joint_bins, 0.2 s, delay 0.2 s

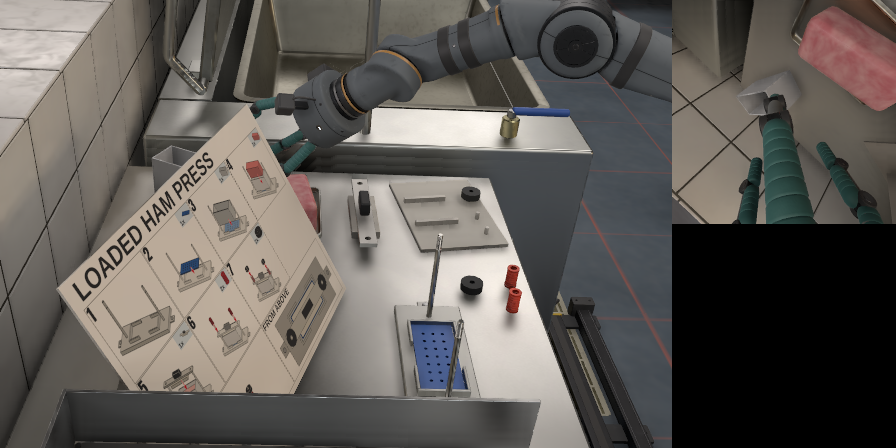R joints -32 50 67 51 -23 14 98, 880 -160 124, 71 -30 -64, -65 8 -76, 88. Torso joints 795. Base. Camera 801 941 706, -5 -84 -54, -100 3 5

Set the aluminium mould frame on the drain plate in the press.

154 96 167 63 96 145 165 176 128 128 128 128
